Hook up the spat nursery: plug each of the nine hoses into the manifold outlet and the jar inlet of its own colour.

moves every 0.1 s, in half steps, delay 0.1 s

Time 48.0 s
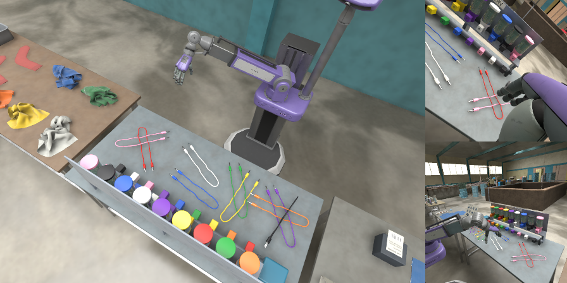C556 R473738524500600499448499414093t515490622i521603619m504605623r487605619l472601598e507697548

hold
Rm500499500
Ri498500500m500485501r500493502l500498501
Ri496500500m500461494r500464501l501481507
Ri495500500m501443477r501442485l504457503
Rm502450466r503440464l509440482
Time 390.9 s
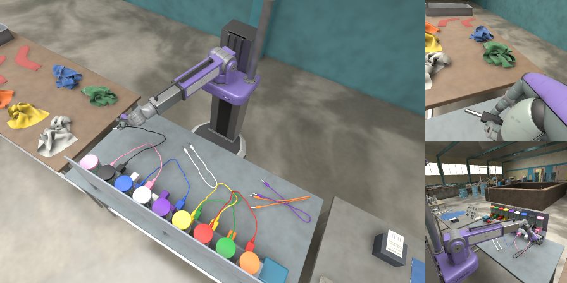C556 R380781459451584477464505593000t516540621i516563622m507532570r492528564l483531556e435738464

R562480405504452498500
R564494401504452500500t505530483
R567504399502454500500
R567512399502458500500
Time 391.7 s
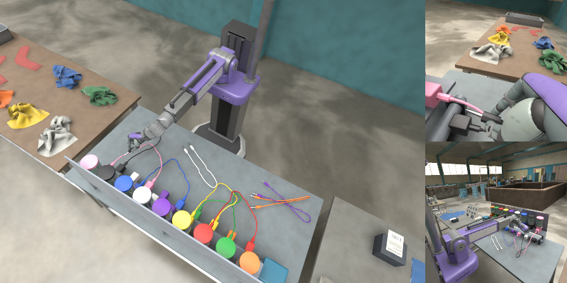C556 R406780419470586459419500559000t516540621i516563622m507533570r492528564l483531556e459736447

R518532429
R500530446500496500500t504527485i505471488
R491524461t503520490i503479493
R488516477t502512495i502487496m500500499r500500498l500500499
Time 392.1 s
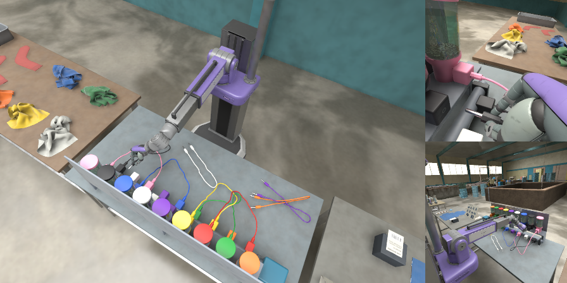C556 R411786404473587458416500554000t516540621i516563622m507533570r492528564l483531556e461742435

R491506489i502487497
R496502498l501500500
Rl501500501
R500498502
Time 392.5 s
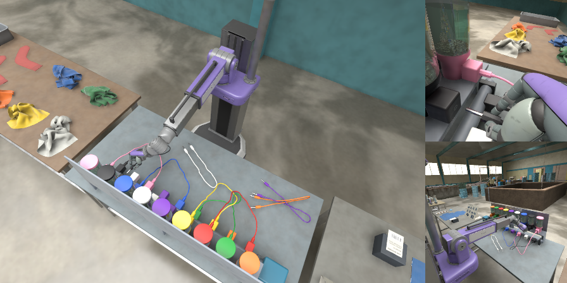C556 R409789400473587458416500554000t516540621i516564622m507532569r492528563l483531555e460744431

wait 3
R500496504
hold
hold
R500498504
hold
hold
R496498498
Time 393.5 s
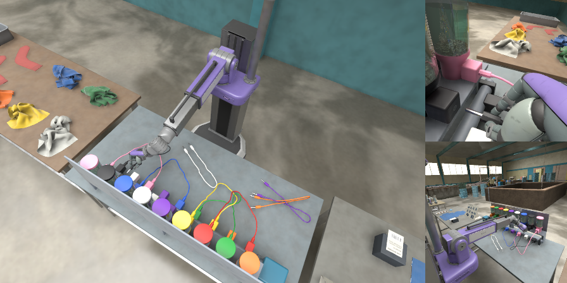C556 R409789401473587458416500554000t516539621i516564622m507532569r493528563l483531556e459744432

R495498492502498498500
R493498489502496498500
R493498489502496498500t502511496i502486496m500500501
R493498489
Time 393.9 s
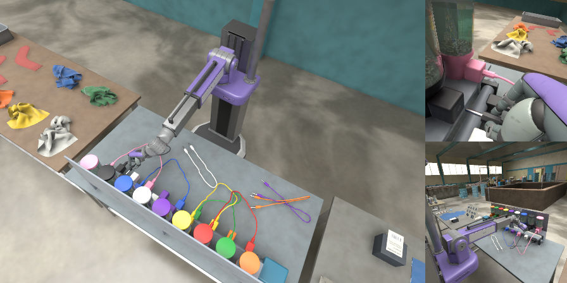C556 R408789399475588459415500553000t516539621i516564622m507532569r493528563l483531556e458744430

R493498489
R493498487
R493496487t502513495
hold
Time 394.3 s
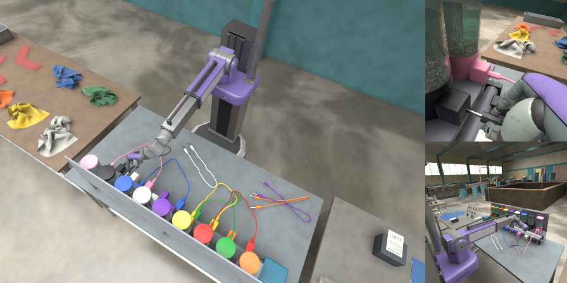C556 R406789396475588459415500552000t516538622i516563622m507532570r493528563l483531556e457744427

hold
hold
hold
R498498498500502500500t502515494i502486496
R495498494500504500500t502516493i502484495
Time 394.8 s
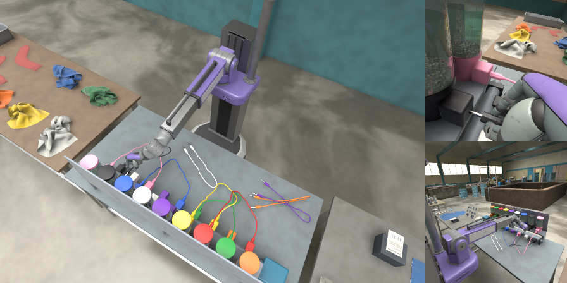C556 R406789395475588459415500552000t516538622i516563622m507532570r493528563l483531556e456744426

R495498490500508500500
R495498490500512500500
R495498488500516500500t505520491i504479494
R495498486500516500500t506524488i504475491
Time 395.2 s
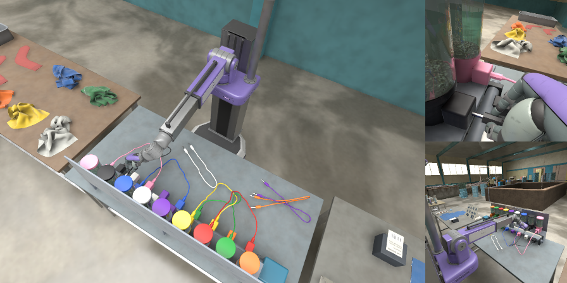C556 R405789394473588461418500557000t513539621i516563622m507532570r493528563l483531556e455744423

R497498486500514500500t507527486i505470488
R499498488500510502500t507529483i502465484
R499498492498500502500t509532480i500462480
R498500498500492500500t512534478i505460479
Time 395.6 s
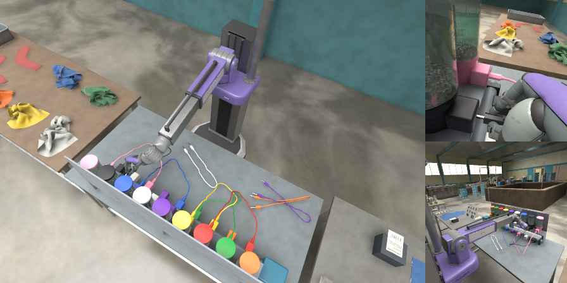C556 R404789392469588464424500565000t511541620i518563622m507532570r493528563l483531556e455744417

R500500506500486500500i507461480
R501500510500484500500t514534478
R501498510500488500500
Rt512532481i506465484m500500499
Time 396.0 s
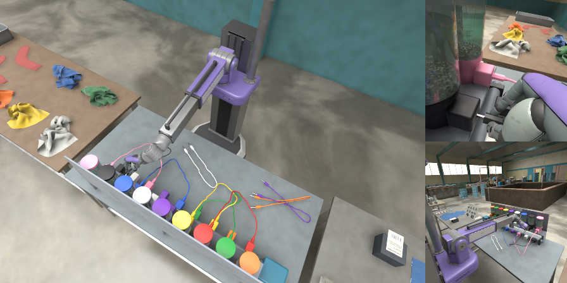C556 R405789392472588461418500557000t513540621i517563622m507532570r493528563l483531556e455744420

R501498506t512535477i507462480
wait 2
R502498504498500500500t511529483i505469486
Rt510522489i503477492
R501498506t509513494i501486496
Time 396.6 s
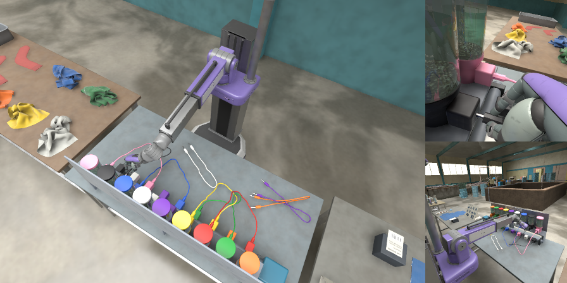C556 R405789392473588460417500556000t514540621i517563622m507532569r493528563l483531556e455744422

Rt507509497i500491498
R499500510500498500500t504506498i498494499
R501500514498496500500t503505498i499497499
R501502518496494502500t501504499i499498500m500500502r499501500l501500502
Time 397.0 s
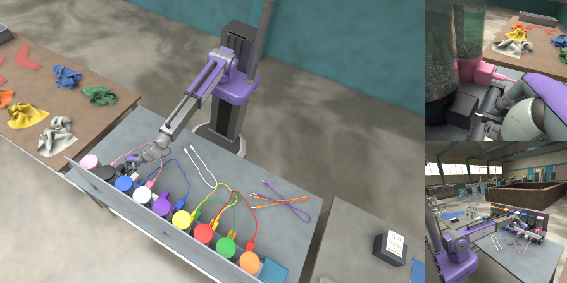C556 R405789393473587460417500556000t516539622i516564623m507532569r493528563l483531556e455744423

R502502518494492503500t500503499i500499500m500500504r499501501l500500504
R502502518492492505500t497502499i500500499m500501505r499501503l500500505
R503500516492492505500m500501505r500501504l500500506
R501500512494494503500t497502499i500501500m500501505r500501503l501500505
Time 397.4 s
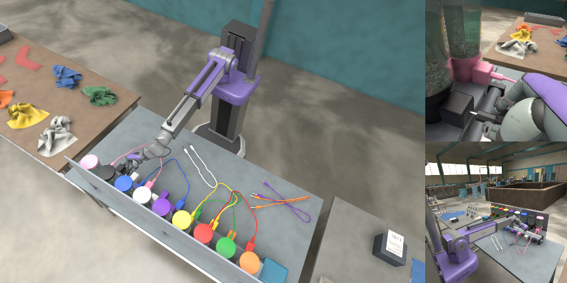C556 R405790396473585455414500552000t518537622i515565623m507533573r492529566l483531558e457745429

Rt498503499i500502500m500501505r500500503l501500505
hold
Rt499503499m500501503r499500502l500501503
Rl500501503
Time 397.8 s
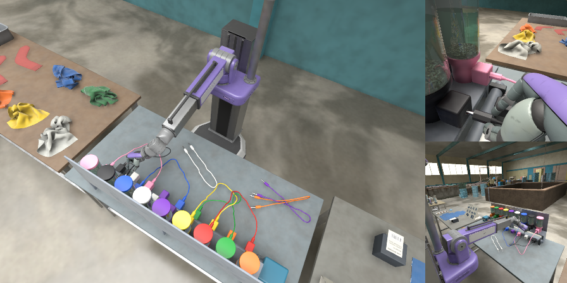C556 R406790397473583452413500549000t516536622i515566623m507534580r492530572l483531564e457746432

Rm499500502r500500501
hold
hold
Rm500500501l500500502
Ri500501500
hold
hold
Rr499500500
hold
Rm500501500
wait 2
R500498504
R500498506t500507497i501495499r500500499
Rt500513495i501489498m500499498r500500497l501500498
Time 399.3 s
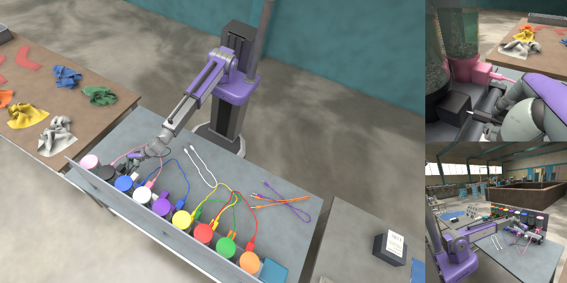C556 R406790397473583452413500549000t516536622i515567623m506535582r491530574l482531567e457746432

R500498504502500500500t501518492i502484496m500499496r501499496l502500496
Rm500499496r500499496
Ri502489497m500499496r500499496l502500496
Rm501499496r500499496l501500496
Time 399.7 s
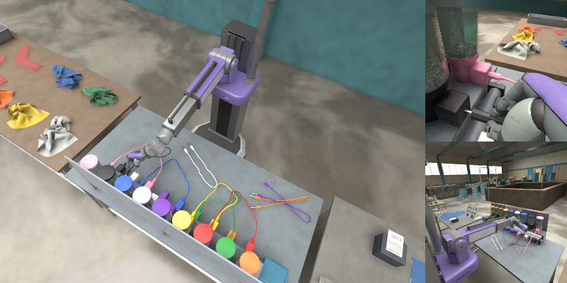C556 R406790397473584453413500549000t515541620i516560622m506534579r492529571l483531563e457746432

Rt502514494m501499496r500499496l501500496
Rm500499496r500499496
R496498498t503521490i503482494m500499496r500500497l500500498
R495498494t504524487i504479492m500499496r500500497
R495498490t504525487i504479492
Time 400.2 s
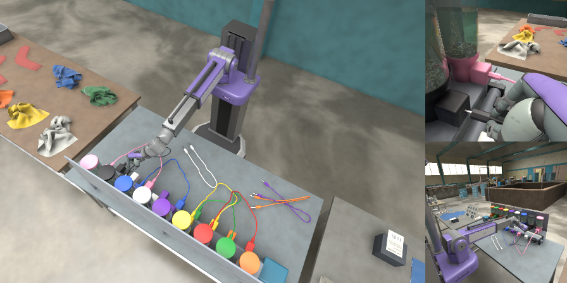C556 R406790397473584453413500549000t515541620i516560622m507533573r492528566l483531558e457746431

R495498486i502478491m500500498r500501498
R497500484i494478491r500501498
R499500484
R499502484
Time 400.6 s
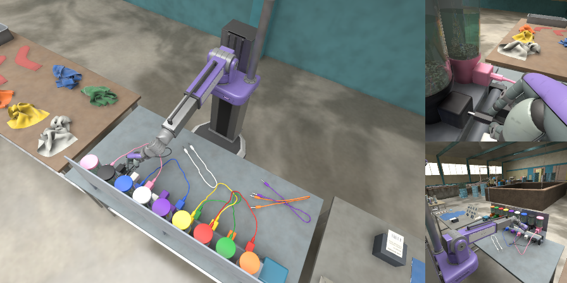C556 R405789396473584453413500550000t509541620i521561622m507533570r492529564l483531557e457746430

R498504476
R498504476
R498504476
R494506475
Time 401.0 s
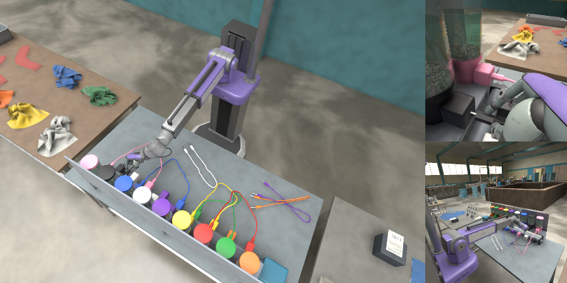C556 R405789395472584453414500551000t507542620i527559622m507533570r492529564l483531557e457746428

R492506477
R490506479
R492502479
R494502479
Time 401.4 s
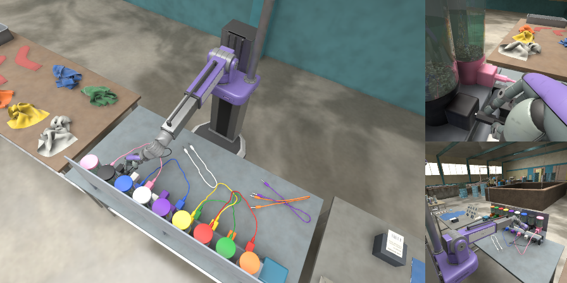C556 R404789393472584453414500551000t506543619i528559622m507533570r492529564l483531557e456746427

R496504480
R498504482
hold
hold
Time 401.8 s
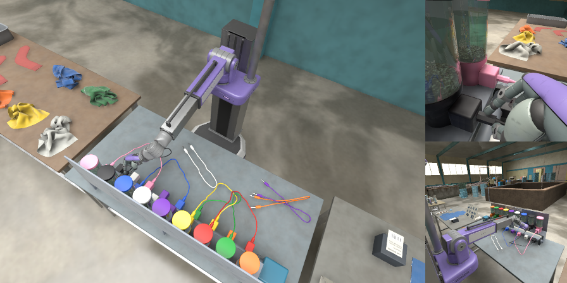C556 R404789392472584453414500551000t505543619i527559622m507533570r492529564l483531557e455746425

R499502494500498500500t512521490i492483493m500500501r499500500l501500501
R499504492500496500500t511507497i491492498m500501507r499501504l500501504
R502506498t510491502i492502500m500502512r499501506l500501508
R505506510t510486503i496506501m499503514r499502512l500500508
R508500519t511485503i497506501m500501507l500500506
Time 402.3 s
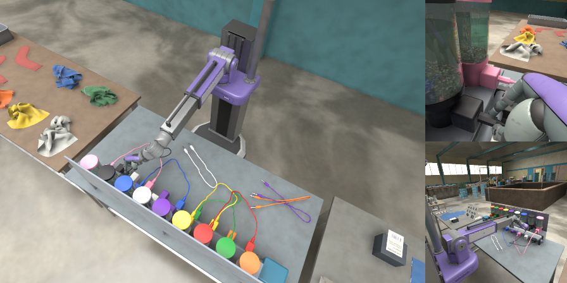C556 R404789392472584453413499550000t506540619i518562622m507533575r492529568l482531561e456746426

R512490527t505491501i498504500m500502506
R515472531500496498500t501497500i499501500m500501504r500501502l500501505
R517462534500492498500t499501500
R523460534500482498500
